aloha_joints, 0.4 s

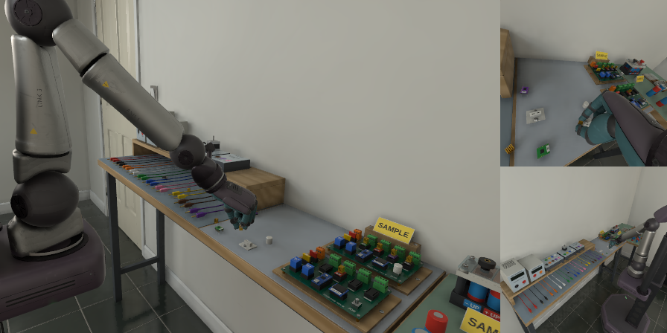R joints 65 7 34 128 7 5 10, 436 -186 45, 20 17 -97, 72 -69 3, 0, tips 15 37 124, 16 57 126, 7 44 66, -10 42 59, -21 41 53. Torso joints 536. Base. Camera -24 -720 375, 65 72 -24, 75 -66 6
[1.135, 0.115, 0.602, 2.239, 0.116, 0.093, 0.179, 0.00, 0.015, 0.037, 0.124, 0.016, 0.057, 0.126, 0.007, 0.044, 0.066, -0.010, 0.042, 0.059, -0.021, 0.041, 0.053, 0.536, 0.000, 0.000, 0.000]

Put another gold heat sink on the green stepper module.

[1.622, 0.189, 1.090, 2.238, 0.509, 0.164, -0.424, 0.00, 0.016, 0.043, 0.123, 0.017, 0.050, 0.124, 0.007, 0.044, 0.067, -0.011, 0.042, 0.058, -0.022, 0.041, 0.053, 0.536, 0.000, 0.000, 0.000]
